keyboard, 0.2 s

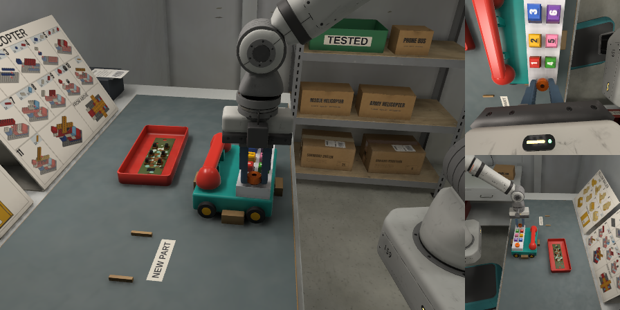R 45 368 578, 0 100 -1, 100 0 -3, 24. Camera 464, 1 49 87, 100 -2 0

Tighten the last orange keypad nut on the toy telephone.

> e25 x24
